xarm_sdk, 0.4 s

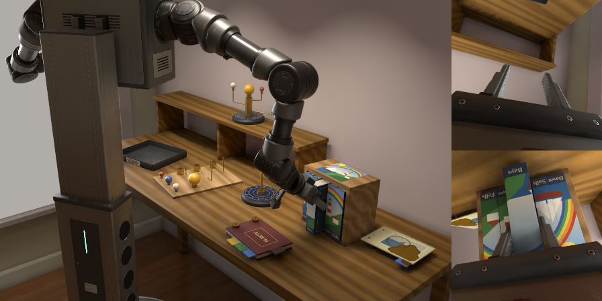R 133 -655 114, 58 -45 -68, 62 79 0, 39. L 552 256 325, 73 -24 -64, 31 95 0, 58. Base. Camera -1219 -859 788, 88 33 -35, 35 -93 0
right.set_servo_cartesian([132.5, -654.7, 113.6, 180.0, 47.5, 142.0])
right.set_gripper_position(301)
left.set_servo_cartesian([551.8, 256.4, 325.4, -180.0, 49.9, 161.8])
left.set_gripper_position(448)
base.move(0.0, 0.0, 0.0)

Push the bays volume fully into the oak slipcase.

right.set_servo_cartesian([131.7, -653.5, 112.4, 180.0, 48.1, 142.1])
right.set_gripper_position(394)
left.set_servo_cartesian([552.2, 256.2, 325.4, -180.0, 49.8, 161.8])
base.move(0.1, 0.0, 0.0)
